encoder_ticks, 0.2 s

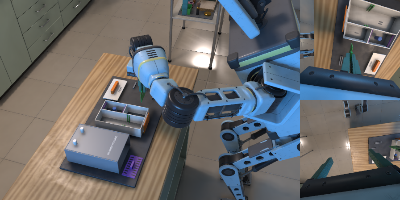R joints 161 34 -84 99 -52 109 -106, 406 -147 335, 0 0 -100, 0 100 0, 110. L joints 135 37 -91 97 101 -95 -33, 531 175 123, 0 0 -100, 100 -7 0, 5. Torso joints 326. Base. Camera 306 1096 981, 15 -70 -70, -98 -20 -1
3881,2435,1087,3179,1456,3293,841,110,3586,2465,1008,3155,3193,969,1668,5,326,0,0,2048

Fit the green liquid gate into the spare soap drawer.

3882,2434,1087,3178,1457,3294,841,110,3580,2517,1006,3124,3176,958,1586,0,326,0,0,2048
